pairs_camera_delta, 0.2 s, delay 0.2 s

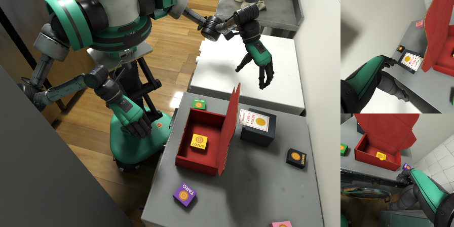R -115 38 717, 5 56 83, 80 47 -36, 78, tips 15 0 125, 21 93 125, 4 93 126, -13 94 121, -27 94 108. L 306 -138 762, 0 61 79, -63 -62 47, 96, tips 15 12 123, 21 -106 124, 4 -106 125, -12 -107 122, -28 -104 102. Base. Camera 720, 0 -61 -79

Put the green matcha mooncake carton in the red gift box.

R: position x=+0 y=+0 z=+0 grip=-1 index index_x=+0 index_y=+0 index_z=+0 middle middle_x=+0 middle_y=+0 middle_z=+0 ring ring_x=+0 ring_y=+0 ring_z=+0 little little_x=+0 little_y=+1 little_z=+0 | L: position x=+0 y=+0 z=+0 rotation rx=-0.1 ry=+0.0 rz=+0.0 | base forward=+3 left=+6 turn_left=-4.5
